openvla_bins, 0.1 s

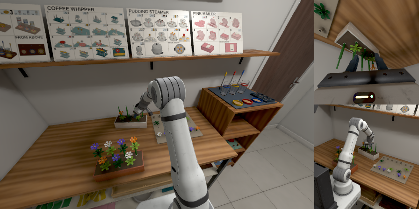R -163 86 865, -41 56 72, -55 48 -68, 49. Base. Camera 765, 0 -83 -56

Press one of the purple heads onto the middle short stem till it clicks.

144 133 127 128 117 121 114 128 128 128
